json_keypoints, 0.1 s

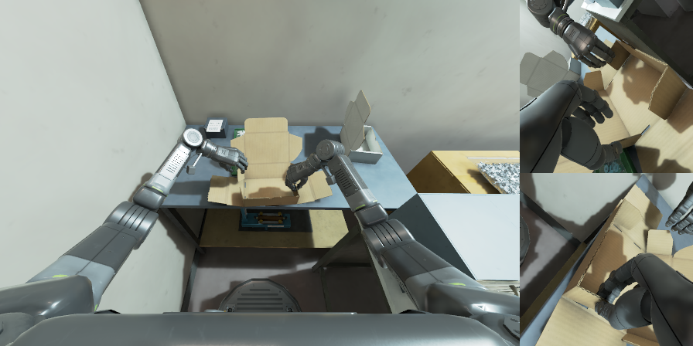R 492 -151 62, 6 -9 -99, -4 99 -10, 0, tips 16 40 124, 22 52 124, 7 54 125, -12 45 120, -27 50 109. L 549 98 109, 21 -22 -95, 15 97 -19, 35, tips 15 -22 124, 21 -71 125, 4 -72 125, -12 -72 122, -28 -73 109. Base. Head 0 50. Camera 70 0 664, 64 0 -77, 0 -100 0
{"right": {"points": [484.8, -139.7, 181.6, 492.2, -161.0, 63.3, 491.4, -141.1, 61.3], "thumb": [16.3, 40.3, 124.0], "index": [22.4, 51.8, 124.5], "middle": [6.6, 53.7, 124.8], "ring": [-11.9, 45.4, 119.5], "little": [-27.0, 50.3, 108.9]}, "left": {"points": [523.2, 124.9, 223.2, 552.7, 124.9, 103.7, 544.4, 72.0, 114.1], "thumb": [14.9, -22.1, 124.4], "index": [21.2, -71.4, 125.4], "middle": [4.2, -71.8, 125.1], "ring": [-12.4, -71.6, 121.8], "little": [-27.6, -73.5, 109.3]}, "base": [0.0, 0.0, 0.000], "head": [0.000, 0.872]}

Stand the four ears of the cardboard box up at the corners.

{"right": {"points": [484.2, -139.9, 177.8, 491.4, -161.8, 59.6, 490.7, -142.0, 57.5], "thumb": [22.1, 68.5, 110.7], "index": [19.6, 40.1, 119.3], "middle": [5.4, 40.0, 117.0], "ring": [-11.9, 45.9, 119.7], "little": [-27.1, 51.0, 108.9]}, "left": {"points": [528.0, 129.8, 223.1, 560.0, 127.6, 104.0, 549.8, 73.0, 115.8], "thumb": [14.9, -20.6, 124.4], "index": [21.2, -72.8, 125.3], "middle": [4.2, -72.9, 125.0], "ring": [-12.4, -73.4, 121.8], "little": [-27.7, -75.5, 109.3]}, "base": [0.0, 0.1, 0.000]}
